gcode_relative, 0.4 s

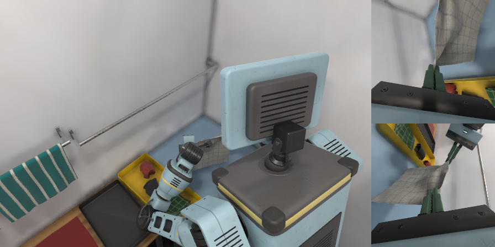R 425 -144 249, 44 82 -38, 18 33 93, 2. L 483 59 255, 69 -33 -64, -58 27 -77, 2. Base. Camera -122 456 1099, 60 -39 -70, -52 -85 2

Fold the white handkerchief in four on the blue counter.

T1 G91 G1 X0.0 Y0.0 Z0.0 A0.0 B0.0 C0.0 S2.9
T2 G91 G1 X0.0 Y0.0 Z0.0 A0.0 B0.0 C0.0 S2.9
